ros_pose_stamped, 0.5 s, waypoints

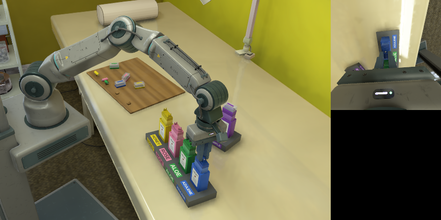R 265 -600 165, 0 -1 -100, -94 35 0, 12. Base. Camera -377 -1025 886, 59 55 -59, 70 -71 4
pose: {position: {x: 0.2654, y: -0.6002, z: 0.1649}, orientation: {x: 0.569, y: -0.822, z: 0.002, w: 0.002}}
gripper: {position: 0.0118}
base: {forward: 0.0000, left: 0.0000, turn_left: 0.000}

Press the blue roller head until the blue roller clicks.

pose: {position: {x: 0.2654, y: -0.6001, z: 0.1645}, orientation: {x: 0.569, y: -0.823, z: 0.002, w: 0.002}}
gripper: {position: 0.0298}
